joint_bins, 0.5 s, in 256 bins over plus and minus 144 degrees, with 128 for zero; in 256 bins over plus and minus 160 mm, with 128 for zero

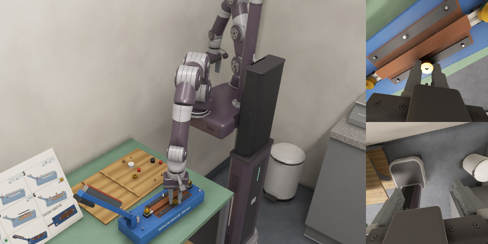R joints 20 16 -4 142 0 26 -20, 303 -279 253, 0 0 -100, 0 -100 0, 94. L joints 116 28 46 84 -1 22 -162, -105 518 90, 0 -1 -100, -72 -69 1, 22. Torso joints 779. Base. Camera -810 1409 1127, 52 -68 -51, -77 -63 5

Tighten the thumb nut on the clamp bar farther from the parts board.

128 128 128 128 128 128 128 255 128 128 128 128 128 128 130 101 128 128 128 128
